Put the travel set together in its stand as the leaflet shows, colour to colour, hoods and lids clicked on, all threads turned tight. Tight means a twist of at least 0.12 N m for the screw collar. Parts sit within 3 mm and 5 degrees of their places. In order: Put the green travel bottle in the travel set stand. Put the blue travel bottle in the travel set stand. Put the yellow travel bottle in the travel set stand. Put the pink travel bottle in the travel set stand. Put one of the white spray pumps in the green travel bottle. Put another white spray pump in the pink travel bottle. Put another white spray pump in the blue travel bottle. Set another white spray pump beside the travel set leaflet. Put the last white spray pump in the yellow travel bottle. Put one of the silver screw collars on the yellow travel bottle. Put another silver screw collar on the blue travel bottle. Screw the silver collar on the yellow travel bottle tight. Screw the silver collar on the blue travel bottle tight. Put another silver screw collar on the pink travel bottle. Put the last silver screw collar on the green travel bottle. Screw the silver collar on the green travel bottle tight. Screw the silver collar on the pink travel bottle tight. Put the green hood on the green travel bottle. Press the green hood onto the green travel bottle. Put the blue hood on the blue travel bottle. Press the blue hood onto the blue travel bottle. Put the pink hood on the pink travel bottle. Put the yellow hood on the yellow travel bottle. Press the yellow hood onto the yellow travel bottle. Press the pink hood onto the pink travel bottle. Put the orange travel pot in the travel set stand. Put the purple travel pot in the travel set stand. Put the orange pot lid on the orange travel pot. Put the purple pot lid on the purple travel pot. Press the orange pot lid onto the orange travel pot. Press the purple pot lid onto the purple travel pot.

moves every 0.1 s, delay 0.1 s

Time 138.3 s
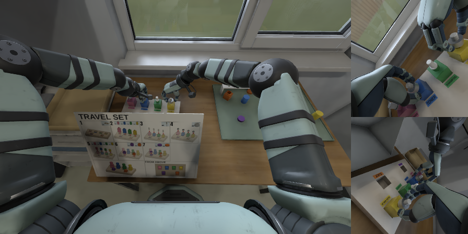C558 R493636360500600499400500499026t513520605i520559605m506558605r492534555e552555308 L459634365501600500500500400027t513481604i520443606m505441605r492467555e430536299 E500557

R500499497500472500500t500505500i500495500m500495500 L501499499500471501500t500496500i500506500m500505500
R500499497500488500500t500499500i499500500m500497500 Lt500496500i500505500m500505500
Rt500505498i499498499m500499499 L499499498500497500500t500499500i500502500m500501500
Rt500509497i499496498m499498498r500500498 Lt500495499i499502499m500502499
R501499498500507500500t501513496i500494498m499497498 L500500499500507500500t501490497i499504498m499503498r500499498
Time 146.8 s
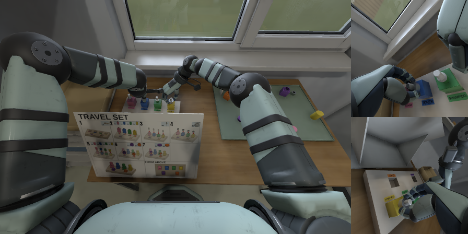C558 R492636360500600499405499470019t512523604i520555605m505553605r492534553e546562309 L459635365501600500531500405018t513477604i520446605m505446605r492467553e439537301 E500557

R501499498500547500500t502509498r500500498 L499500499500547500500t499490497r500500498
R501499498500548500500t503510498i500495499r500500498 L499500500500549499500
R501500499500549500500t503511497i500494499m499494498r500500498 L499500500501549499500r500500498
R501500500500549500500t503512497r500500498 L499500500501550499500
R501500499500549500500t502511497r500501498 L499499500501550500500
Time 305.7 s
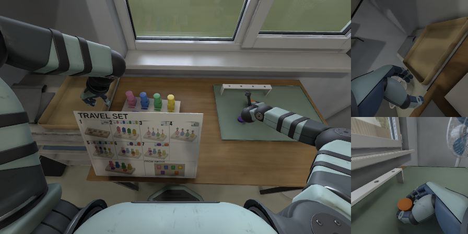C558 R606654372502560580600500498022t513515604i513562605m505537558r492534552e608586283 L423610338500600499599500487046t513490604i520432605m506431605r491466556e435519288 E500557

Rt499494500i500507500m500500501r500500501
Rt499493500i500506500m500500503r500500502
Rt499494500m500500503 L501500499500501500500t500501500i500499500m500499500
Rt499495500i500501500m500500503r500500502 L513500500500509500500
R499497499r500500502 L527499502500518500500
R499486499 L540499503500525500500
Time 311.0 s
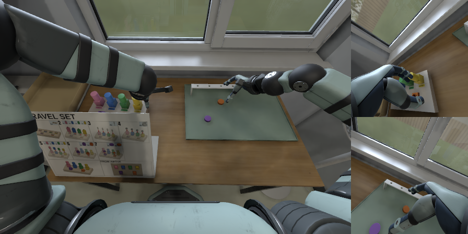C558 R554611353456590506515500599081t513489603i520586605m505590605r492533556e612560273 L468611342499600500544500410048t513491604i520431605m506431605r491466556e444514284 E500557

B499451499
B500459499
B500469499
B500479499
B500489500
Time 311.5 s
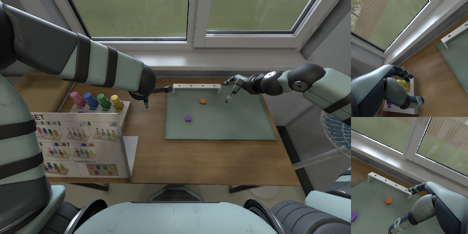C558 R553611353456590506514500599081t513489603i520586605m505590605r492533556e613560273 L467611342499600500544500410048t513491604i520431605m506431605r491466556e444514284 E500557

hold
hold
hold
hold
hold
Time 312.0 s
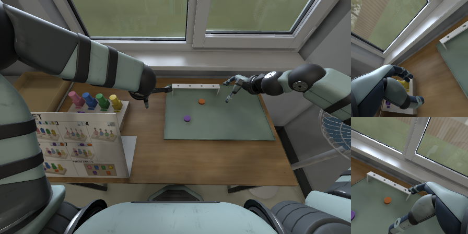C558 R554611353457590506514500599081t513489603i520586605m505590605r492533556e616560273 L468611342500600500544500410048t513491604i520431605m506431605r491466556e448514284 E500557

hold
hold
hold
R493506506502488496500t500502501i500499500m500497500 L510506500500507500500
R488514513505476492500t500506501i500496500m500494500 L524514501500516500500
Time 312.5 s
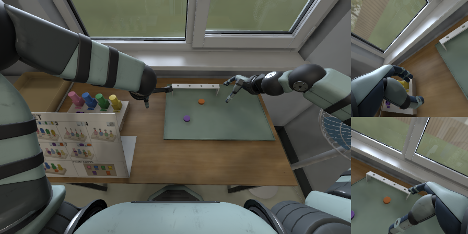C557 R554611353457590506513500599081t513489603i520586605m505590605r492533556e616560273 L468611342499600500543500410048t513491604i520431605m506431605r491466556e447514284 E500557

R485520517506469491500t500509501i500493499m500491500 L537522503500523500500
R483520517506467490500t500511501i500494499m500489500 L544526504500528499500
R482519517507466490500t500509500m500489500 L548528504500531499500
R482518517507466490500t500506499i500495499m500489500 L548529503500532499500
R483519516507467490500t500505498m500495500 L549529503500532499500
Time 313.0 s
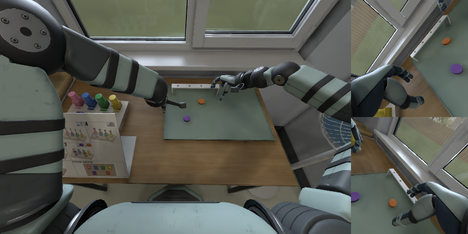C558 R546622362472596495457492590060t513503605i520576606m505575605r492533556e609561283 L489623344499600500498500400048t513491604i520431605m506431605r491466556e453521291 E500557

R483520516507467490500t500503500i500496500m500496500 L548528503500531499500
R483520516507467490500t500505500i500497500 L544528503500528499500
R483519516507467489500t500504500m500497500r500500499 L535527503500524499500
R484520515507467489500t500501500m500499500r500501500 L520525501500515499500
R485521513506470490500t500501500m500499500 L508522499
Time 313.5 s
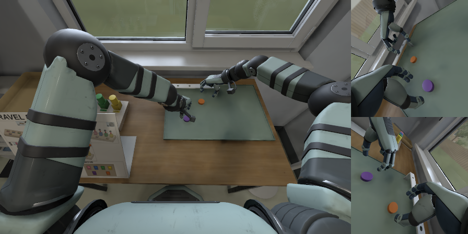C558 R537634371495600497410497543049t513508604i519570605m505569605r492534555e585561302 L512640346500600500450500414048t513491604i520431605m506431605r491466556e460537300 E500557

R490522508504481494500m500501500 L501514498
R495522503
R500515499r500499500
hold
hold
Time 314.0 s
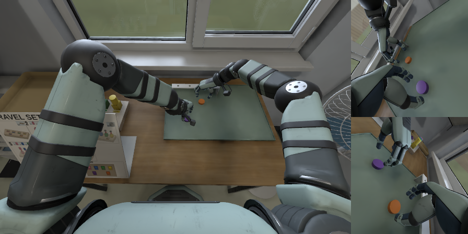C558 R535643374500600500404500526049t513509604i519570605m505570605r492534556e576566306 L513643346500600500449500414048t513491604i520431605m506431605r491466556e461540302 E500557

R498499499
hold
hold
R500499498
L499499499
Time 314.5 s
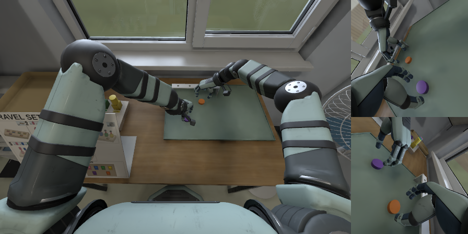C558 R535643374500600500404500527049t513509604i519570605m505570605r492533556e576567306 L513643346500600500449500414048t513491604i520431605m506431605r491466556e461540302 E500557

R499501498 L499501500
R498511498500499500500 L501508501501500500500
R497521497t500502500i500498500m500498500 L503516502t500498500i500502500m500502500
R498525497t500505500i500495500m500495500 L503520502t500495500i500505500m500505500
R499522499t500505500 L501518501t500495500
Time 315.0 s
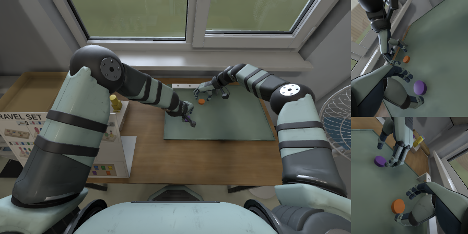C558 R534650373500600500403500526045t513510604i519568605m505568605r492533556e574571307 L514649347500600500449500414044t513489604i520433605m506433605r491466556e463545303 E500557

R499513499t500505500i500495500m500495500 L500511499t500495500i500505500m500505500
Rt500504500i500495500m500495500 Lt500496500i500505500m500505500
Rt500504500i500495500m500495500 Lt500496500i500505500m500505500
Rt500504500i500495500m500495500 Lt500496500i500505500m500505500
Rt500504500i500495500m500495500 Lt500499500i500505500m500505500
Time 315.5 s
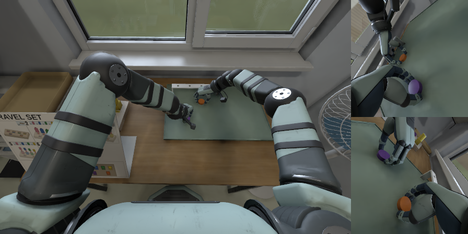C558 R534654374500600500403500526032t513516605i520561605m505560605r492533556e573574307 L514652347500600500449501414032t513484605i520440605m506440605r491466556e464547304 E500557

Rt500499500i500497500m500495500 Lt500497500i500501500m500501500
Rt500504499m500499499 Lt500490498i499503499m500503498r500500498
Rt500511498i500496499m500497499r500501498 Lt501483496i499505498m500505497
Rt501518496i499493498m500495498r500500497 Lt501482496i499508498m499507497r500500497
R500499497t501518496i499492498m500493498 Li499509498m499509498
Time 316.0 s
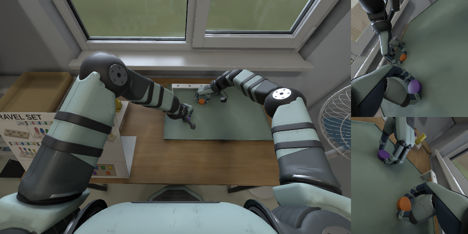C558 R534654374500600500403500526030t513517604i520559605m505559605r492534555e573574307 L514652347500600500449501414029t513482604i520440605m506440605r491466554e464547304 E500557

Rt502517496i499490498m500491497r500500498 Lr500500498
Rr500500498 Lt502484496r500500498
Rr500500498 Lr500500498
Rm499492497r500500498
L499492499r500500498
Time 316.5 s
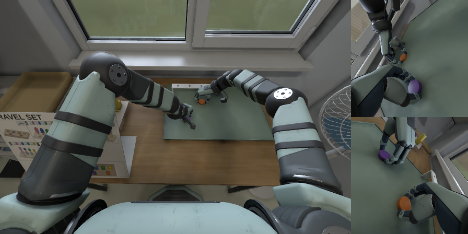C558 R534654373500600500403500526029t513518604i520559606m506558605r492534551e573574307 L514652347500600500449501414028t513482604i520441605m505441605r491466551e464547304 E500557

Rr500500498 L499480499
R499492498 L495469498500502500500
R499480498 L489464496500505500500r500499498
R496470495r500501498e507484499 L479460495500510500500
R489466489e510481496 L468455493500515500500
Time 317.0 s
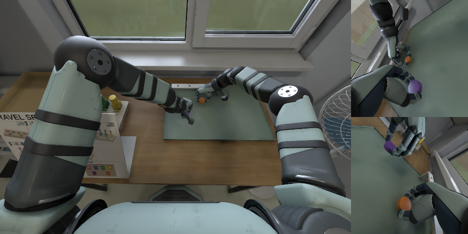C558 R534649373500600500403500526028t513518604i520559606m505558605r492534549e574571306 L511639346500600501445501416028t513482604i520441605m505441605r491466548e460538301 E500557

R481465480 L461452493499518500500e449467483
R472462472 L459451492499520500500t501483496r500499499
R467462466r500501499 L455455491500521500500
R467462465 L450463490500521500500
R471467470 L445475490499521500500
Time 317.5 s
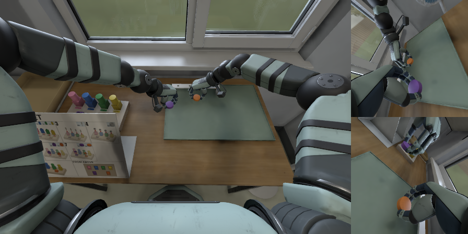C558 R521628359500600500403500526028t513518604i520559606m505558605r492535547e584556302 L488614342500600501418501443028t513482604i520441605m505441605r491464547e431520288 E500557

R477474477 L443487490499520500500
R485484485 L449496492500517500500
R494493493 L460499493500513500500
L475500495500508500500
R501499499
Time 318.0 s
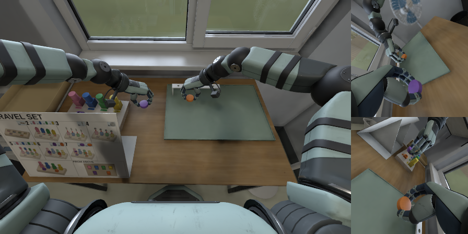C558 R515621353500600500403500526028t513518604i520559606m505558605r492536547e586551300 L466611339501600501406501466028t513482604i520441605m505441605r491464547e417520281 E500557

hold
L501499499
hold
hold
hold
L501499499500500501500
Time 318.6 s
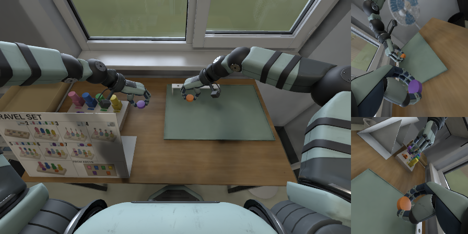C558 R515621353500600500403500526028t513518604i520559606m505558605r492536547e585551300 L464611338501600501406501467028t513482604i520441605m505441605r491464547e415520281 E500557

hold
hold
hold
B500501500
B500506500
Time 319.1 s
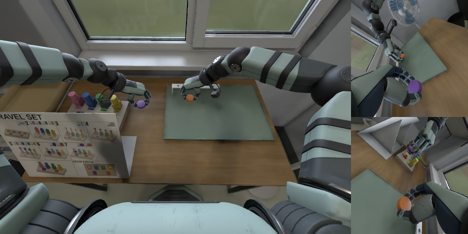C558 R515621353500600500403500526028t513518604i520559606m505558605r492536547e585551300 L464611338500600500406500467028t513482604i520441605m505441605r491464547e415520281 E500557

Lt500484496m501508497r500499500 B500516500
B500528500
L496500499500500499500 B499539500
B499549500
B499556501
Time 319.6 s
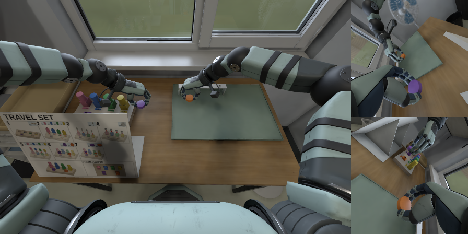C558 R514621353500600500403500526028t513518604i520559606m505558605r492536547e586551300 L464611338500600500406500467028t512482604i520441605m506441605r491463547e417520281 E500557

B499561501
B499564500
B499565500
B499563500
B499558501
